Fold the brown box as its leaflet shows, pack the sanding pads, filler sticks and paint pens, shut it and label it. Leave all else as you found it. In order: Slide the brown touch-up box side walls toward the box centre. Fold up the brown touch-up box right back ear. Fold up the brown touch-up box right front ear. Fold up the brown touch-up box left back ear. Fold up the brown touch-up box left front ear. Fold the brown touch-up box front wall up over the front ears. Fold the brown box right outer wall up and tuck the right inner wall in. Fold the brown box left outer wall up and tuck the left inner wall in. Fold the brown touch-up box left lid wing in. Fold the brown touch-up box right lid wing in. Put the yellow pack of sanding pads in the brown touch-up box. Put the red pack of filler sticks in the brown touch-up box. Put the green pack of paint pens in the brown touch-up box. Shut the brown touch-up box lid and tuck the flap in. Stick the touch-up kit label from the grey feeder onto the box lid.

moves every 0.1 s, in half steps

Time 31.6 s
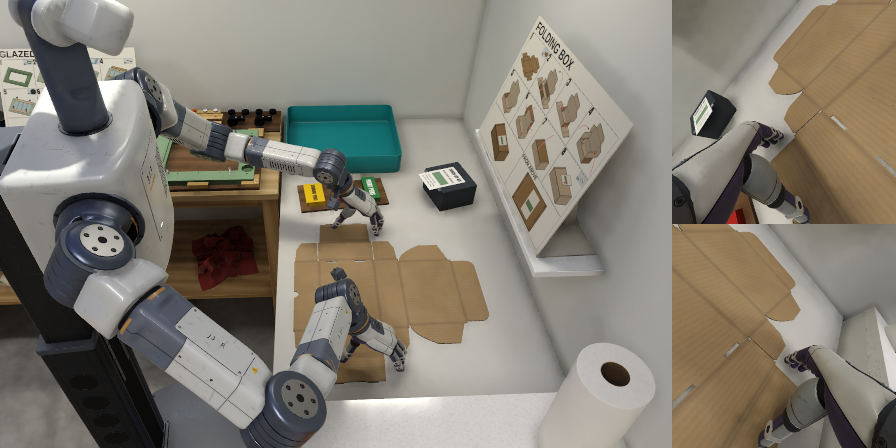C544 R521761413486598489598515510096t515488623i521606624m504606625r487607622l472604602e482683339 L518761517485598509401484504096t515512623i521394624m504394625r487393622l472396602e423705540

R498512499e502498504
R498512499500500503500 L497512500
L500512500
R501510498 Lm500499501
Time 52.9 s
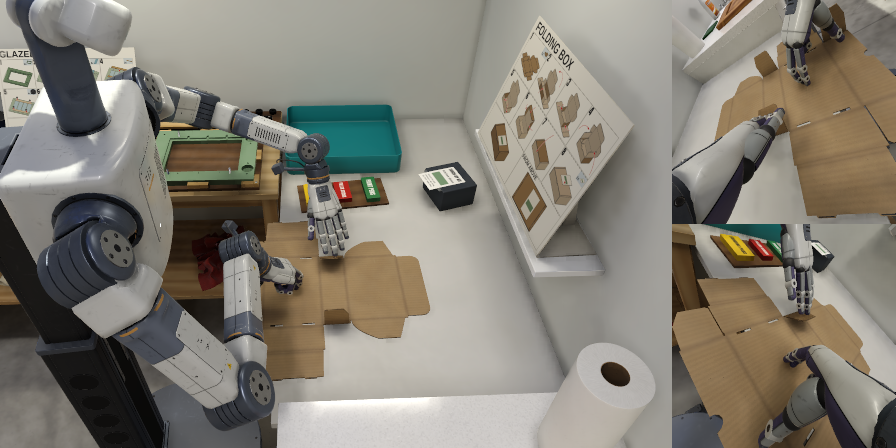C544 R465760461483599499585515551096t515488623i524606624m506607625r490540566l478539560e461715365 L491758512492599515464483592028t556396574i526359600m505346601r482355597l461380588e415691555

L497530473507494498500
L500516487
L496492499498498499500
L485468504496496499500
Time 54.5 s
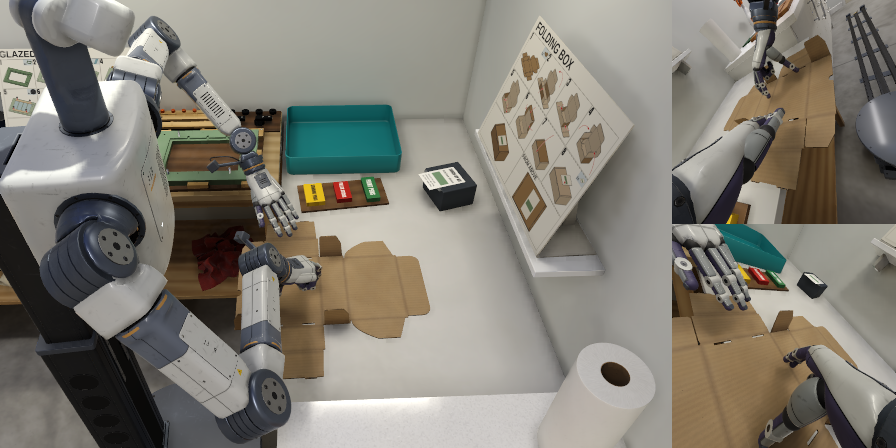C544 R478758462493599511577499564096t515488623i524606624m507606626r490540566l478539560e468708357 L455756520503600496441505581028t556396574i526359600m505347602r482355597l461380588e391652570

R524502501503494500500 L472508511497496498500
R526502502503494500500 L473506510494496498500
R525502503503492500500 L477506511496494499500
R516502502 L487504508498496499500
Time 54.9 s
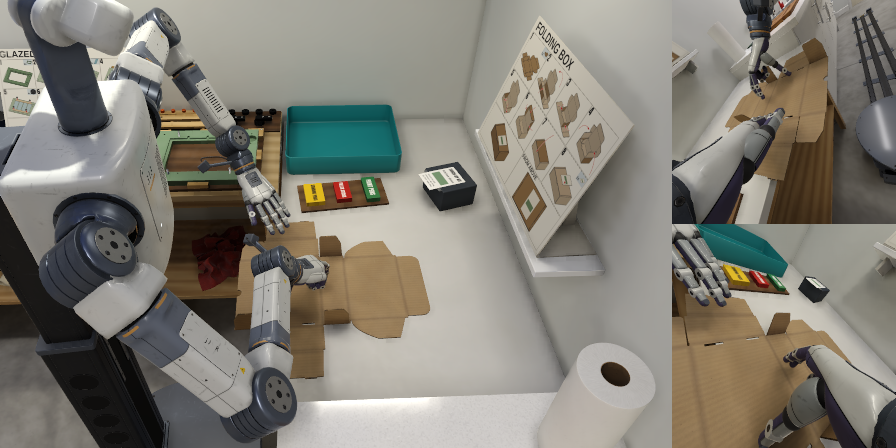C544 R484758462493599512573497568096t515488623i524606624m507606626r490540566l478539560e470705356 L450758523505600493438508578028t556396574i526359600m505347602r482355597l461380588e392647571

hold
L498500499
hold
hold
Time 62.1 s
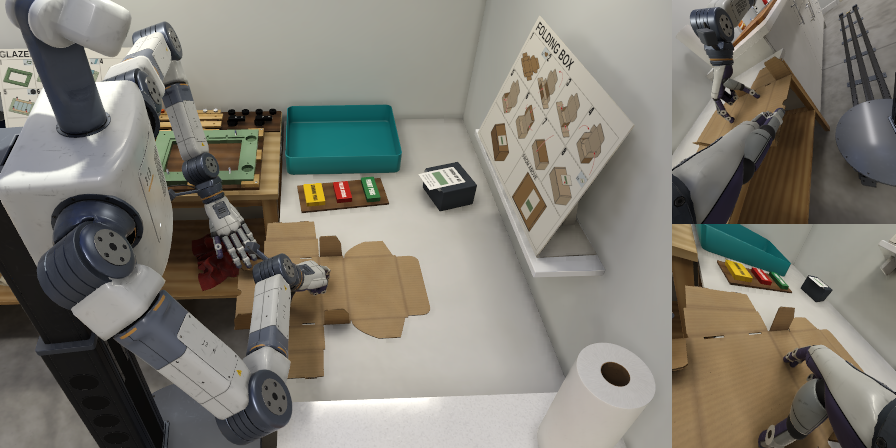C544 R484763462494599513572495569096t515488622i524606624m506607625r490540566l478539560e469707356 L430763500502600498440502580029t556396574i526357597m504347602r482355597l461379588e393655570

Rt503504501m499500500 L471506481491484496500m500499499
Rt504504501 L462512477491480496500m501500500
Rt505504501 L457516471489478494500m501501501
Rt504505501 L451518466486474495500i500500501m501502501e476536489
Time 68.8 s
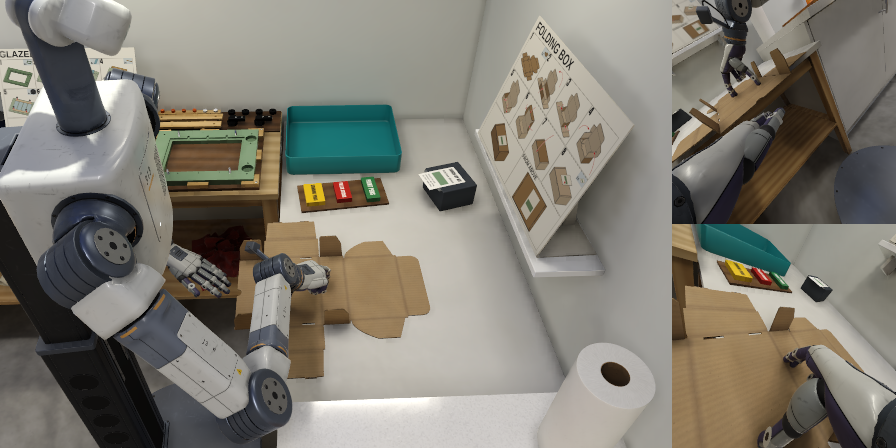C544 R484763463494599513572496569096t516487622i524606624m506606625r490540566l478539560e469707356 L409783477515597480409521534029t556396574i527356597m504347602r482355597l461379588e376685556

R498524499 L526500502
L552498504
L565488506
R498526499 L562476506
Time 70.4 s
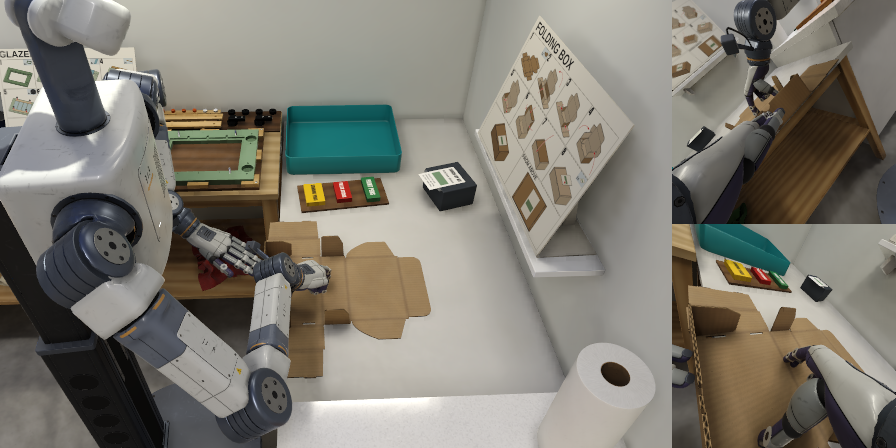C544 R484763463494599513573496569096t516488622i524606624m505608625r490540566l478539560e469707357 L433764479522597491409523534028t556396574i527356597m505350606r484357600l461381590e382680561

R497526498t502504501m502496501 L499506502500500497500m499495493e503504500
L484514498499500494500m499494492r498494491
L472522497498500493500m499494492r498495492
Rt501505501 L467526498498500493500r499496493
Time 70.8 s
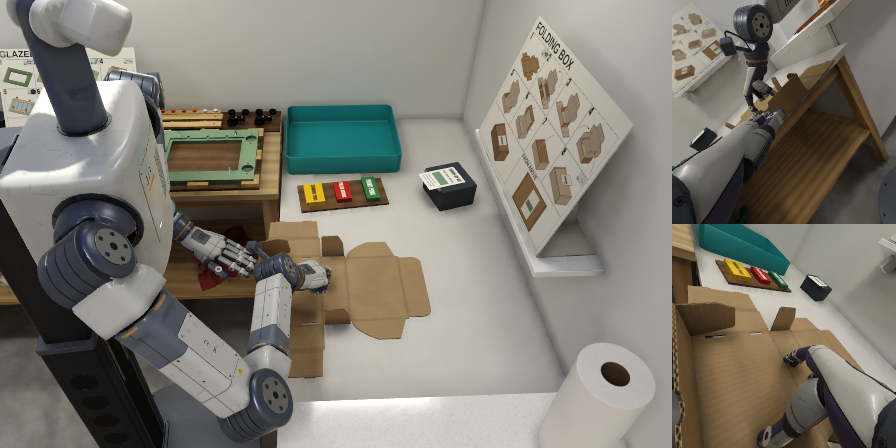C544 R484763463494599513573496569096t517488622i524606624m506607625r490540566l478539560e469707357 L429766478526596491410528534030t556396574i527356597m504345599r482354596l461379588e381681560

Rm502495501 L468532499496500495500m499496494r499497494
Rm502495502 L474534498498500496500m499496495r500498496
L486524499m499498497r500501500
Rt500505501 L494510501m499500500r501501501
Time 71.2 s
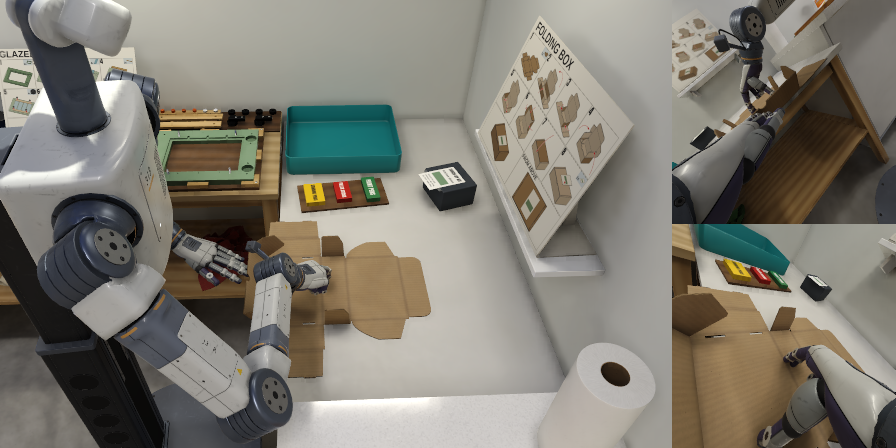C544 R484763463494599513573496568096t517488622i524606624m506608625r490540566l478539560e469707357 L424771477529595490411531533032t556396574i527356597m504342595r482355598l461379588e378684557

Rm502494502 L499504502m500501501
Lm500501502r501500500
Lm501501503
Lr500500499
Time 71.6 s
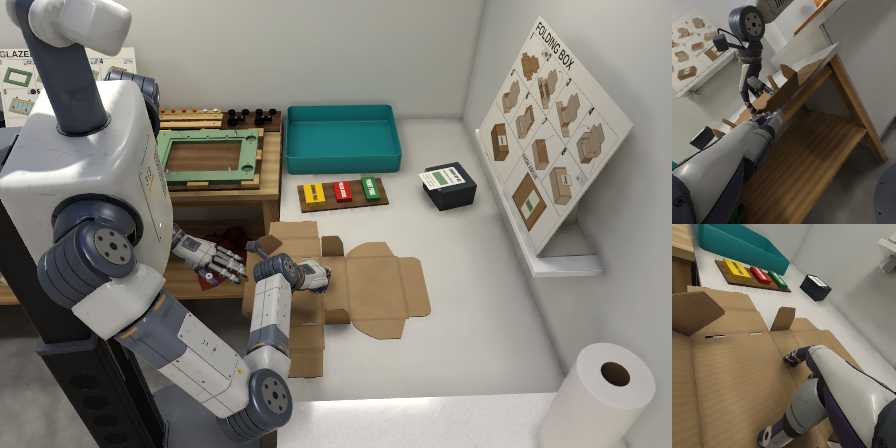C544 R484763463494599513573496568096t517488622i524606624m506607625r490540566l478539560e469707357 L424772477529595490411531533031t556396574i527356597m504343598r483358601l461379588e378684557

Rt499505501 Lm501504505
Rm502493501 Lm500503503r499499499
Lm500502502r499496495
hold
Rm501494502
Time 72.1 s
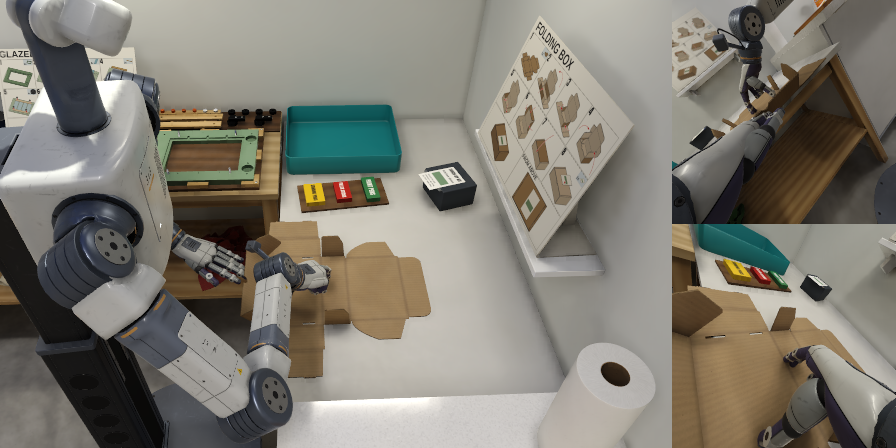C544 R484763463494599513573496568096t516488622i524606624m508606625r490540566l478539560e469707357 L424772477529595490411530533029t556396574i527356597m505346601r483358601l461379588e378684557

hold
hold
Rt499505501m500495502
hold
Rm499495502
hold
hold
hold
hold
Rm500496501
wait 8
Rt500505501
hold
hold
hold
hold
Rm499497501
hold
hold
Rm500497502
hold
hold
hold
Rt501504501
hold
hold
hold
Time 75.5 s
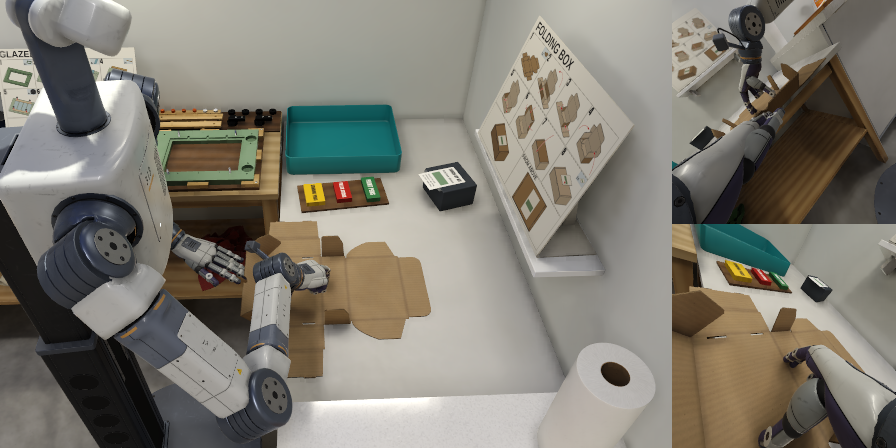C544 R484763463494599513572496569096t515488622i524606624m506606625r490540566l478539560e469707357 L424772477529595490411530533029t556396574i527356597m505346602r483358602l461379588e378684557

hold
hold
hold
hold
Rm500498501
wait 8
Rm500498500
hold
hold
hold
hold
Rm499498502
R498512496
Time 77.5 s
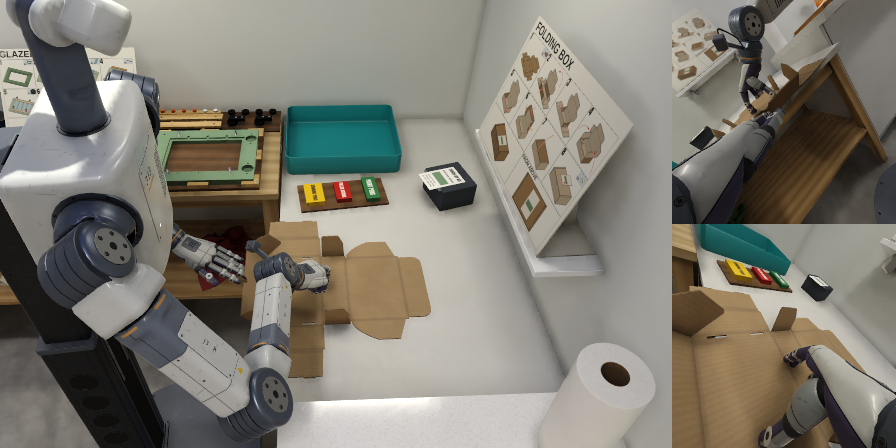C544 R484763463493599512572496569096t515488622i524606624m506606624r490540566l478539560e469707357 L424772478529595490411530533029t556396574i527356597m505346602r483358602l461379588e378684557

R501482496499504502500e508492496
R507460500502496504500
R517464507507470510500t500499501m500499500
R523482509510450513500t500497500m501501499
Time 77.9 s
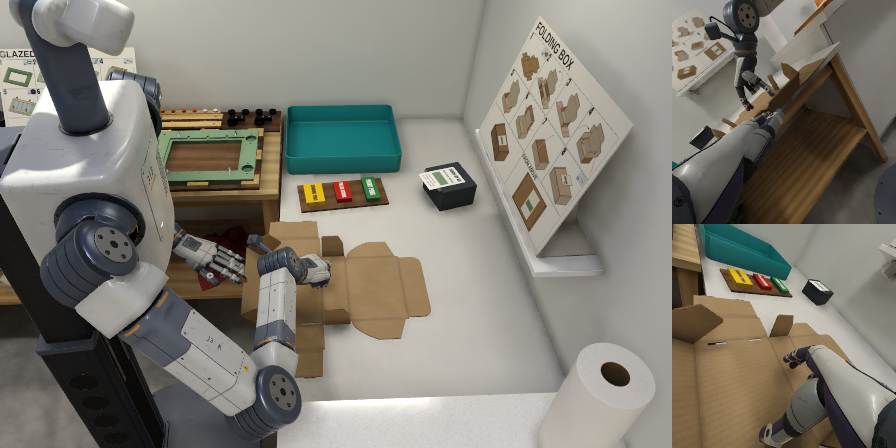C544 R485758463489599513567498574096t516492623i524606624m506605626r490540566l478539560e473703355 L424772478529595490411530533029t556396574i527356597m505346602r483358602l461379588e378684557

R527492507512446514500t499496500m501502499
R524494508512450514500
R530496507509456514500e555432520 L502502501498500499500
R537498507508462513500e533460527
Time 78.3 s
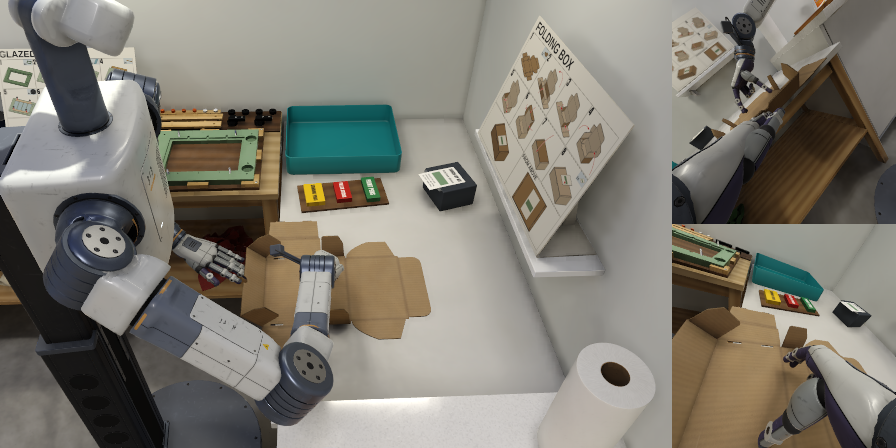C544 R489756465474596514536497593096t515488623i524606624m507606625r490540566l478539560e486688357 L424772478529595489411531533029t556396574i527356597m505346602r483358602l461379588e378684557

R541500505508468513500e507498528
R541502505508466516500e493524537
R548506503506462519500
R555506506507460520500 L500500500
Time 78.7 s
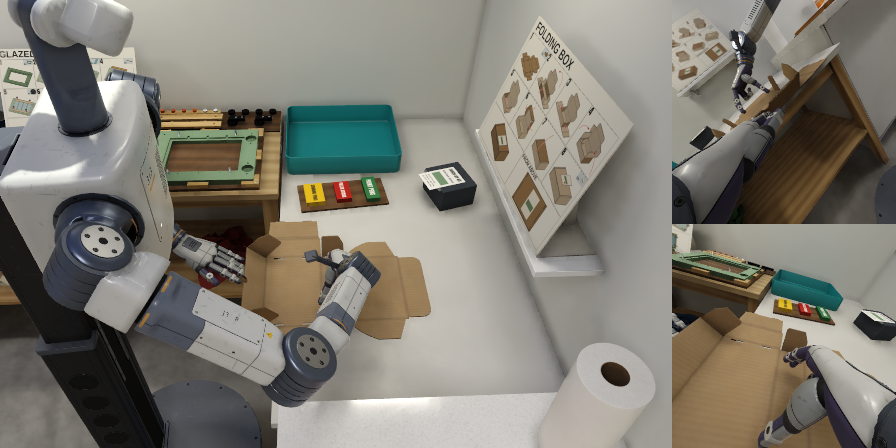C544 R498757465461591510513495599096t515488623i524606624m507606625r490540566l478539560e486690365 L424772478529595489411531533029t556396574i527356597m505346602r483358602l461379588e378684557

R542512506508470516500
R519526504504484508500
R504538498
R500540497
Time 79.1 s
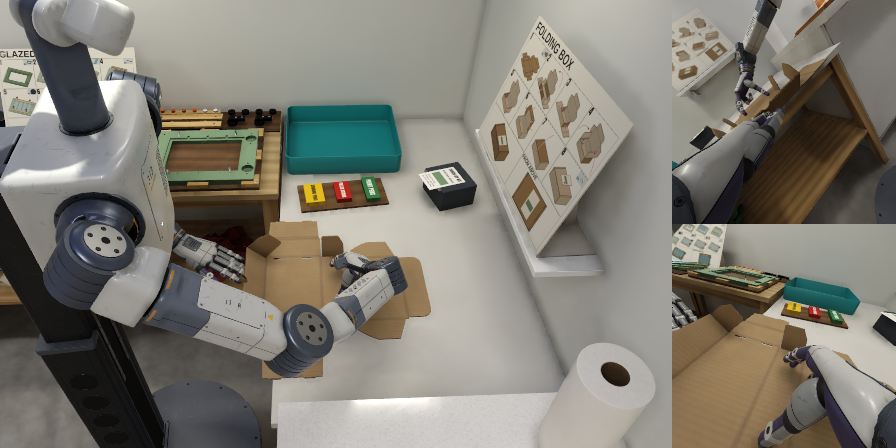C544 R503761466452588506499492600096t515488623i524606624m507606625r490540566l478539560e485693378 L424772478529595489411531533029t556396574i527356597m505346602r483358602l461379588e378684557

R500532497
R500522497
Rt497503501
Rt496504501
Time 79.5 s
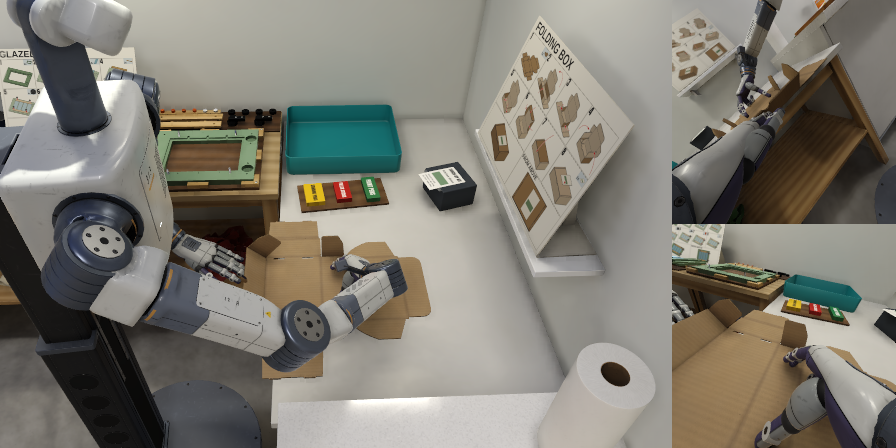C544 R504763467453588506499493600096t519485622i524606624m508606625r490540566l478539560e484694380 L424772478529595489411531533029t556396574i527356597m505346602r483358602l461379588e378684557

Rt495504501m498500500
Rt494505501 L515492496498502499500
R496522495t493505501 L537480490499504494500
Rt493506501m497499501 L550468492499504494500
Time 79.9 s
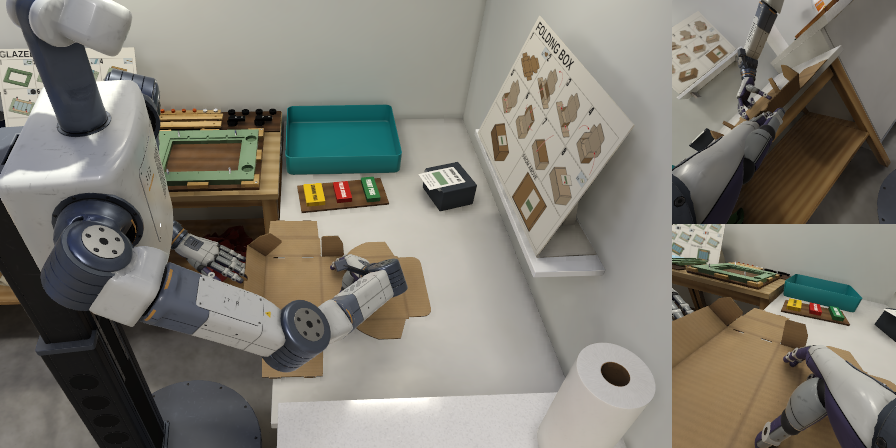C544 R504763467453588505499493600096t518485622i524606624m507607625r490540566l478539560e484694380 L426771477530595488412532534029t556396574i527356597m505347602r483358602l461379588e379684558

L552456496
Rt492507502 L550450502
R496522495500502500500t491508502 L550446507500504500500
L553448509500506500500m498497496
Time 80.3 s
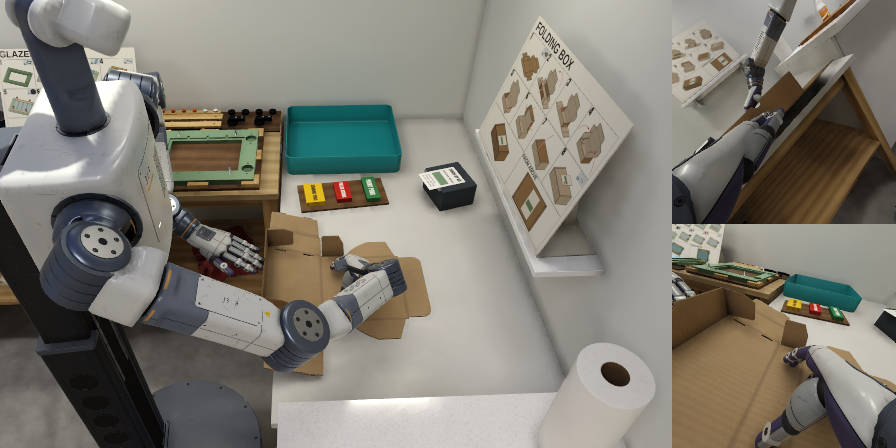C544 R504763467453588506499493600096t518485622i524606624m507607625r490540566l478539560e484694380 L435762476532594487413534535028t556396574i527356597m506349604r483358602l461379588e382680561

Rt491509502 L554450510499508502500
Rm497499502 L558454513499512502500m498497496
Rt491509502m497498502 L561458518500516503500m498498499r499497496
Rt491509502 L566462522500518503500m500500501r499497495
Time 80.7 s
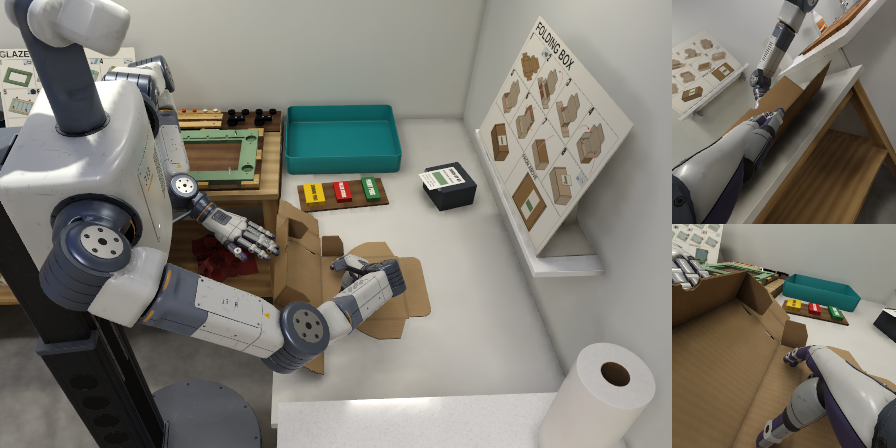C544 R504763467453588506500493600096t517486622i524606624m507607625r490540566l478539560e484694380 L447750479532594484417535543030t556396574i527356597m504345600r483358601l461379588e387672565

Rt491509502m496498501 L569466524500522503500r499497495
Rt490510502 L573470522500522503500m501502502r499497495
L573478516501516506500r499498496
Rm496497501 L574486517501514506500m500501500r499498496
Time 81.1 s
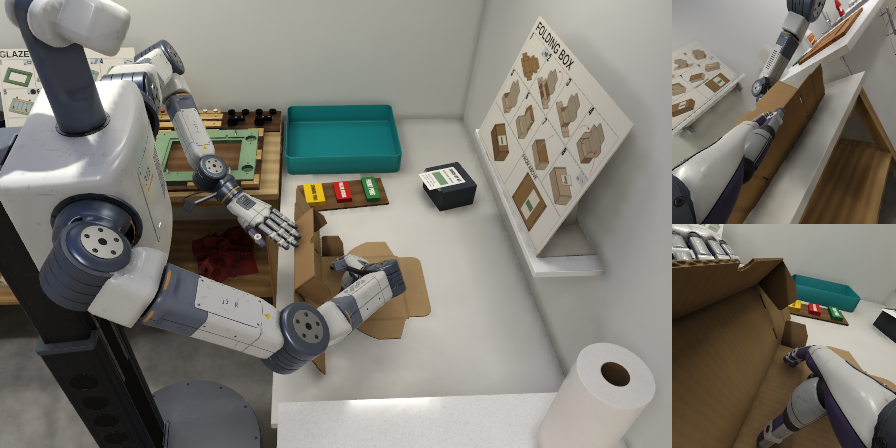C544 R503763467453588506500493600096t516486622i524606624m507607625r490540566l478539560e484694380 L461742482529594480424535554028t556396574i527356597m504349605r482355598l461379588e393666568

Rt490511502 L579494521502520504500m500498497r499499496
L573500522500524503500m500497496r500499496l500501500
R501524496t490512502 L560504520499522504500
L549508518499518504500m501498496r500502499
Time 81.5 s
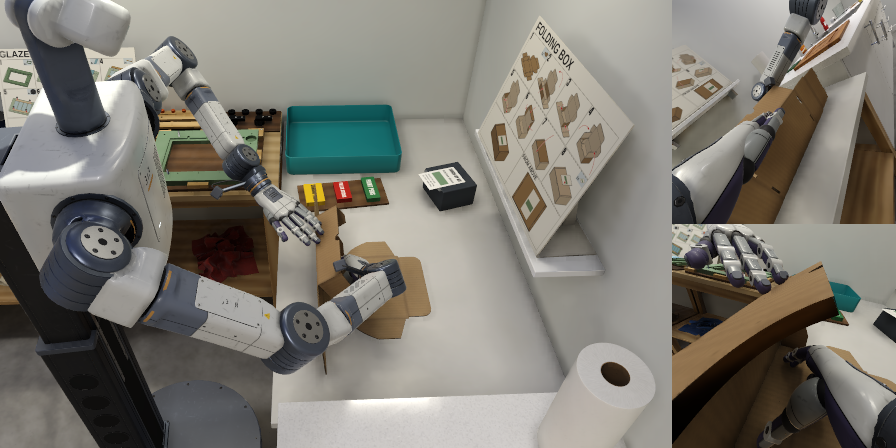C544 R503763467453588506500493600096t516486622i524606624m506607625r490540566l478539560e484694380 L473741485526594477431535564029t556396574i527356597m504348604r482354594l461380589e402664569

L545510516500516503500m501498496r500501501l499497495
Rt489513502 L541512515500516503500m500500499r501502504l499496495
L542516514500516503500m499498497r501500503l498496494
Rt489514503m497496501 L545524513502516504500m498498496r500500502l497497495
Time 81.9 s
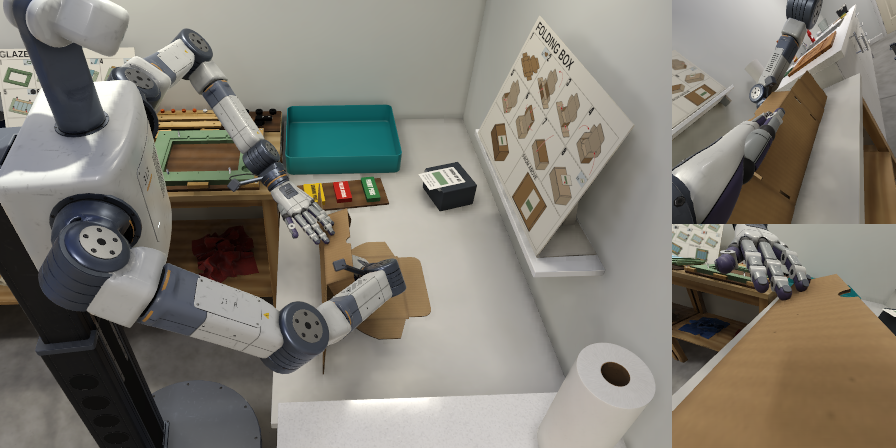C544 R503762467453588506500493600096t516486622i524606624m506607625r490540566l478539560e484694380 L481741487524593473440536572028t556396574i527356597m506348604r483355596l462378587e413659569

L543528512504516505500m497498496r499500502l497498496
L537526510505512506500m496499497r499501502l497499496
Rm497496501 L525522506m495503501r499502503l498499496
Rt489514503m497495501 Li500499499
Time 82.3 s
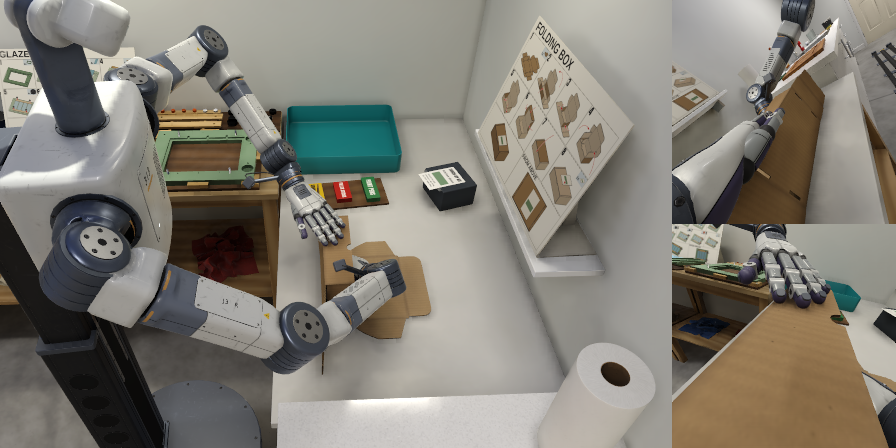C544 R503763467453588506500493600096t516487623i524606624m506608625r490540566l478539560e484694380 L488743489522593470449537578031t556396574i527355595m506344600r483354597l459377585e422657568

Lm496502499r498501501l501500499
Rm497494501 Ll501501502
R508512496t496517502i500484502m499487501 L505516504m498501501l501500502
R524488498493500500500t499516502i500483502m500486501 L503520502i499502502m499501502r497502502l501500501
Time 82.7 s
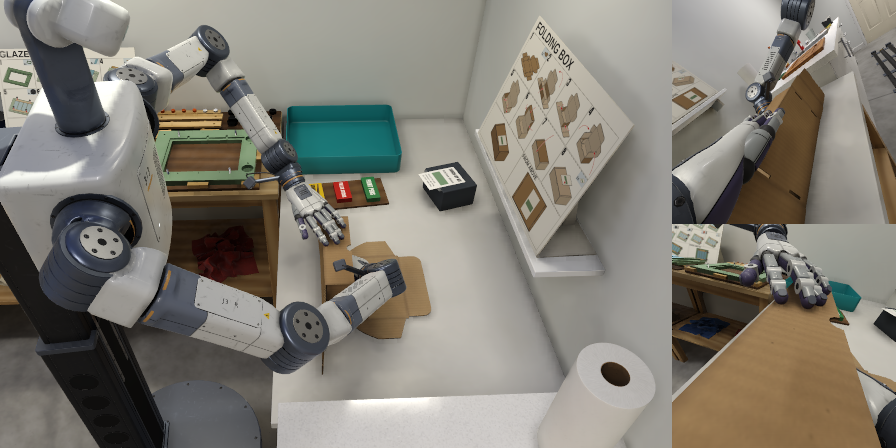C544 R504762466453588505500494600096t516488623i524601625m506606625r490540566l478539560e484694380 L488744489521593471449536578031t556396574i527354594m503345598r484354596l460377585e423657568

R543468492491506498500t499512501i500486500m500487500 L503526502m500502503r497502501
R557458483493516492500t501509500i500489500m500489500e524464468 L503528502r497503502
R565460469497526488500t501510500i500490500m500488500e522466444 L499530502i500505505m501503505r497502501
R566462464498530486500t500512500i500495500m500488500e517468440 Lm501504506r497504503
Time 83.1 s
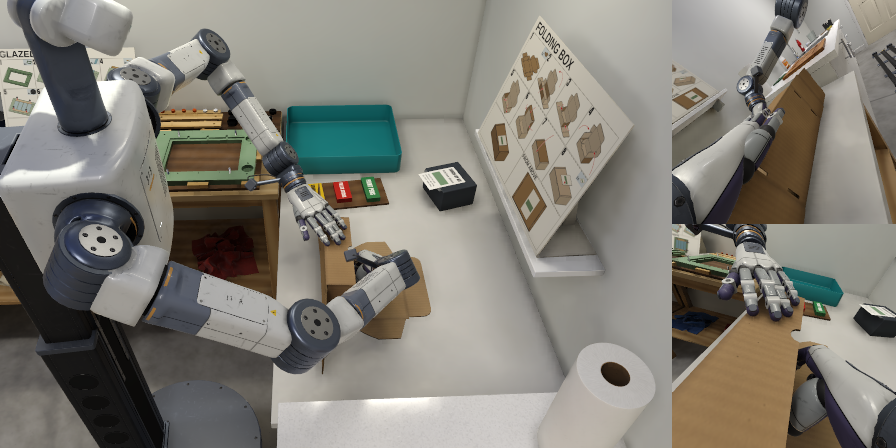C544 R514755463458591505510499600064t515506625i524583626m506588626r490540566l478539560e489687374 L489745489523592469449538577033t556396574i527352590m503343596r483353595l461377585e422659567

R558458451498526486500t500504500i500498500m500498500e515466429 Li499508509m501505507r496503502
R543440428492518484500t501521497i499488498m500491498r500500497l500500498 Li499509510m501507508r496504503
R526428407489510484500t500501500i500498500m500498500r500500499l500500499 Li499510511r496503501
R520420398486508485500t501516497i500492499m500488498r500500498l501500498 Li499510512m501507509r496503502
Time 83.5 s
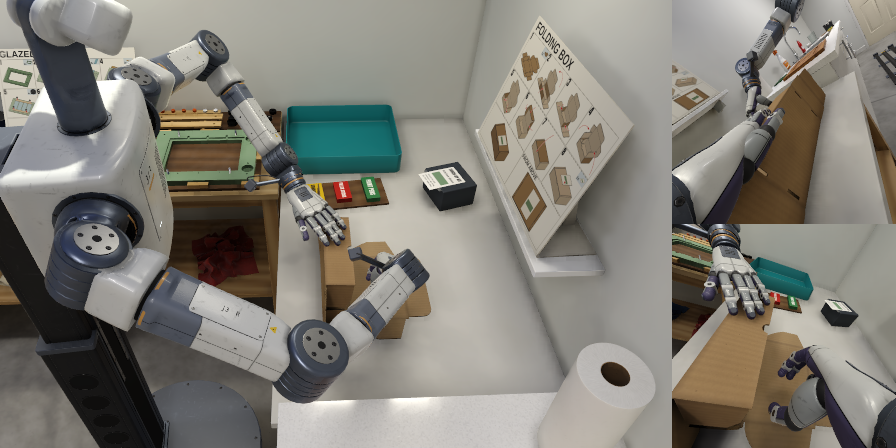C544 R524743449470595506524501597040t515522624i523574625m506578625r490540565l478539559e491677356 L489745489523592469450539577032t556396574i528353591m504344598r482353595l461377585e421660567

R506424398488510486500t500492501i501505501m500501501r500500501l501500501 Li498511512m501508509r496502500
R478430402495514486500e469440377 L499524504507498510500m501508509r498502500
R455436402501518488500l500500501e451444372 Lm501505507r499501499
R441436404504518491500i500502500 L499524502i497511513m500508509r500502501
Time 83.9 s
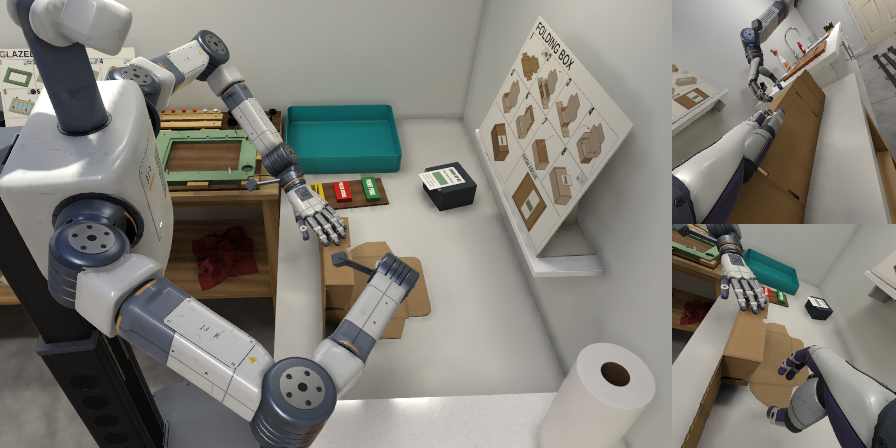C544 R520728427481598505534502594049t515515625i524578626m506579625r490540566l479539559e485665331 L489745489522592468449539577032t556396574i529353592m505344598r479354593l461377585e422660567

R424448421506514489500 Li496512514m500507508r501502503
R397470451506506485500 Lm500509510
R375490475506498485500 Li496511512r502502503
R367498484507494483500 Li496512513r502502503
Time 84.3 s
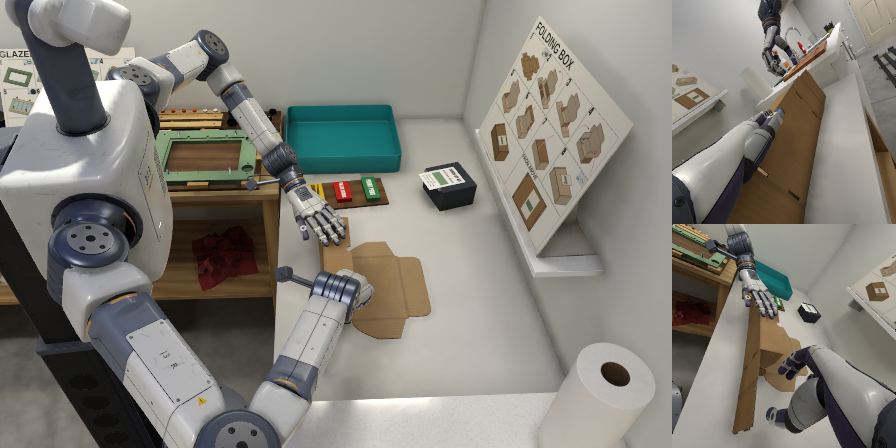C544 R500720415492599510540494592050t515514625i524579625m506579625r490540566l479539559e470660311 L489745489522592468449539577032t556396574i528354593m505344599r480355595l461377585e421660567

R383512486507500483500 Li495513514m500509510r503502504
R414536491510510483500 Li495514514m500510511
R448560496512520484500 Li495514515m500510511r503503504
R471574496513528485500 Li495515515m500510511r503503504
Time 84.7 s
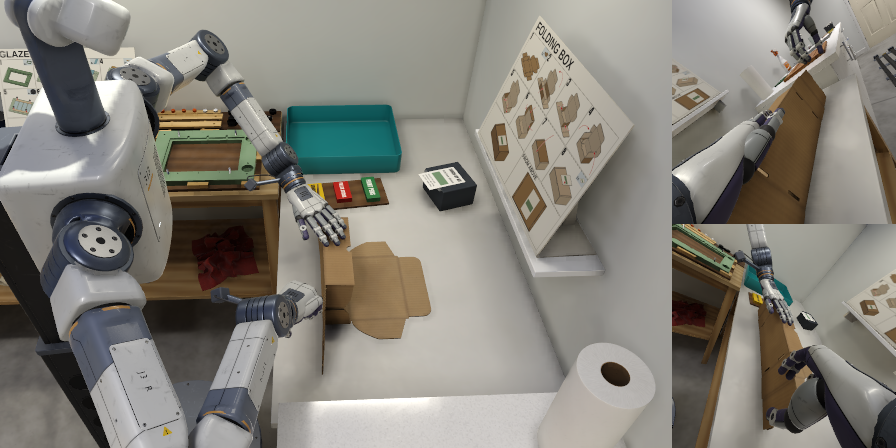C544 R481726413506598517544482588050t515514625i524579625m506579625r490540566l479539559e456666303 L489745489523592467449540577031t556396574i528355594m504345600r481355596l461377585e421660567

R486578489510536487500 Lm500510511r503503504
R499572477506542492500 Lm500511511r503503504
R511566468502544497500e454544501 Li494515514m500511511
R515564466501546498500e464540505 Lr503502503
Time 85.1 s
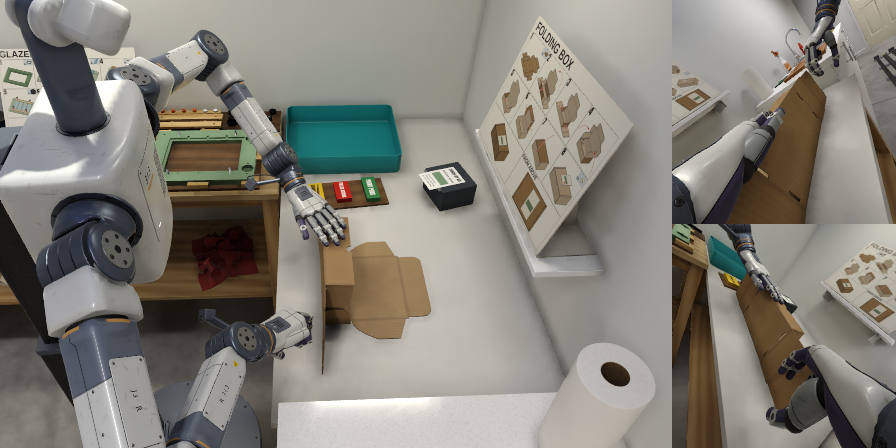C544 R479741409517597519566475571050t515514625i524579625m506579625r490540566l479539559e444678303 L489744489523592467450540577030t556396574i528355596m504346601r482356598l461377585e421660567

R514556471501538498500 Li494515514
R508534486501522498500 Li494515514
R505510496 Lr502501502
Li494516514m501510511r502501501
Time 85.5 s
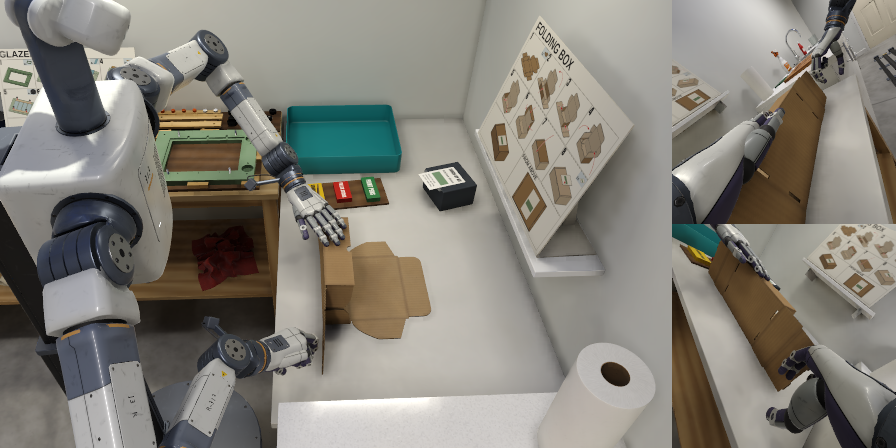C544 R481748404521596516577473558050t515514625i524579625m506579625r490540566l479539559e440683304 L489744489523592467450540577030t556396574i527356596m504346602r483355598l461377585e421660567

Lr501502502
Li494516515r501503503
Lm501509510r501501501
R508502503 Li494516515m501510510
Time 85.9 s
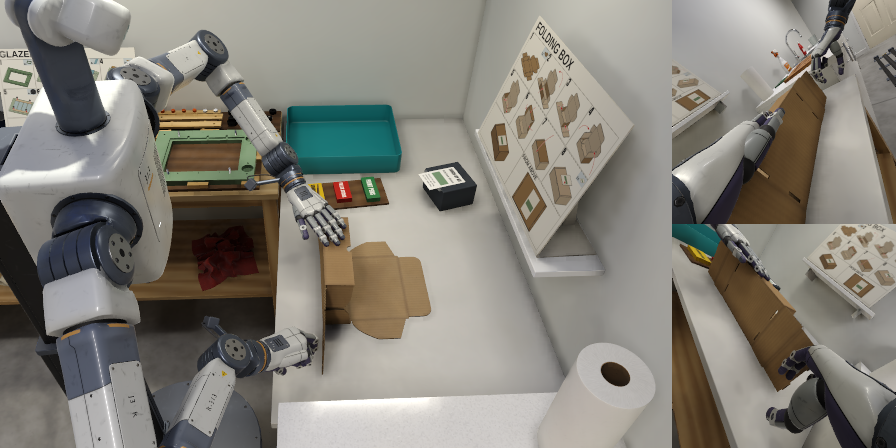C544 R481748404521596516577474558050t515514625i524579625m506579625r490540566l479539559e440683304 L489744489523592467450540577030t556396574i527356596m504346602r483356598l461377585e421660567

hold
Li494517515r500501501
R503502502 Lm502509509
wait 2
R515502516 L498534506m502510509
